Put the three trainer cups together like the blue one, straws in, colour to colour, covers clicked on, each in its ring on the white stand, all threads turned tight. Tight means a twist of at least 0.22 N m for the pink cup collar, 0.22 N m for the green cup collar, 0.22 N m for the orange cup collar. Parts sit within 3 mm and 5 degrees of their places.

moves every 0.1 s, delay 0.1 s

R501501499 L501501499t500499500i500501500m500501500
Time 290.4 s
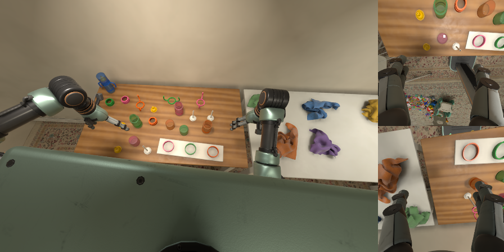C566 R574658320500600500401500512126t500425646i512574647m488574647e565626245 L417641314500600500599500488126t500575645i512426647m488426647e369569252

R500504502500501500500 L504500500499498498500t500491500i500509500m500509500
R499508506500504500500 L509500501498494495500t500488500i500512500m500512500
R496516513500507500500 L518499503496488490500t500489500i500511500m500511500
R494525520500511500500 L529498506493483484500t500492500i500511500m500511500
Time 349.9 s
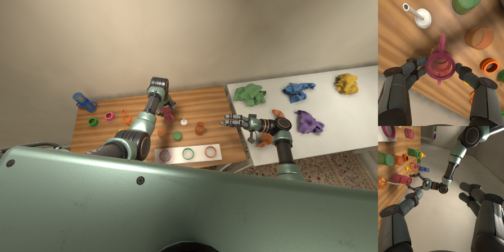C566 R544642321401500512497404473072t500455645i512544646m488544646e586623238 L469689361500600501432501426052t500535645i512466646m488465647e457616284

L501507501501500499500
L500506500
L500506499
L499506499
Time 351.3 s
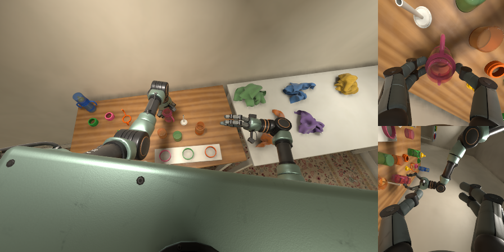C566 R544642321401500512497404473072t500455645i512544646m488544646e586623238 L469694361501600502432502427054t500536645i512465646m488464647e456615284

L500490499500499500500t500503500i500496500m500496500
L500486499500498500500t500506500i500494500m500494500
L500481499500495500500
L499478498500489500500m500497500
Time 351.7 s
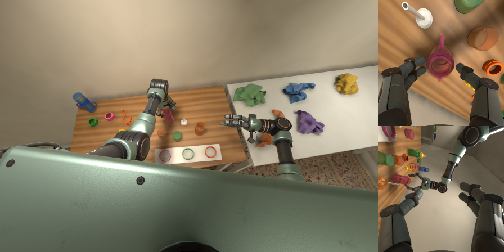C566 R544642321401499512497404473072t500455645i512544646m488544646e586623238 L469689361501600502433502426063t500540645i512460646m488460647e456616283

L499479495500479500500t500510500i500490500m500491500
L499484490499470500500t500518500i500482500m500483500
L499490485499462500500t500522500i500476500m500476500
L499496480499457499500t500525500i500478501m500475500
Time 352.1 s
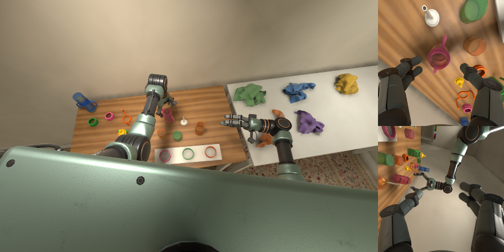C566 R544642321401499512497404473072t500455645i512544646m488544646e586623238 L469680359500600502463501407090t500554646i512447647m488447647e457618278

L498502478499459499500i500485500m500483499
L498506480499464500500i500491499
L498507485499474500500
L499506491499483500500i500498500
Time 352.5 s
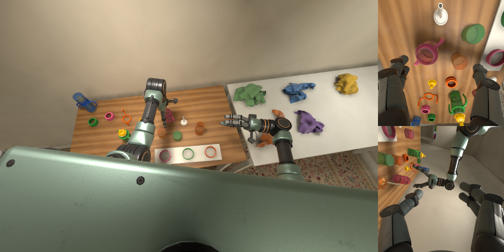C566 R544642321401499512497404473072t500455645i512544646m488544646e586623238 L469681351500600500518500402126t500575646i512428647m488427647e457621271

L499503496500491500500
hold
hold
hold
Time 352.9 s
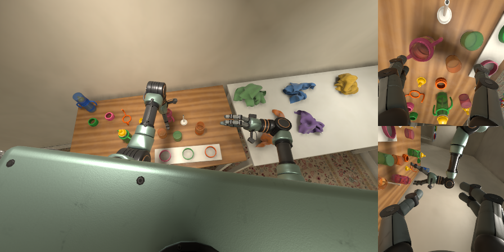C566 R544642321401499512497404473072t500455645i512544646m488544646e586623238 L469682349500600500529500404126t500575646i512426647m488426646e457622270

B500503500
B502512501
B504524503
B506537505
